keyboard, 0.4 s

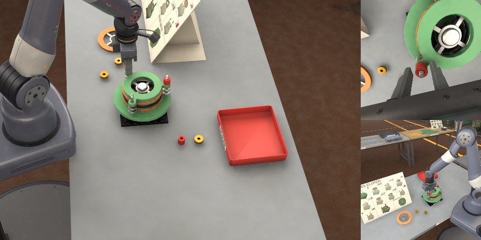R -97 1352 1335, 1 100 0, 15 0 -99, 35. Base. Camera 2277, 4 77 64, 100 -5 0

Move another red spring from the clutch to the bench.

> x35
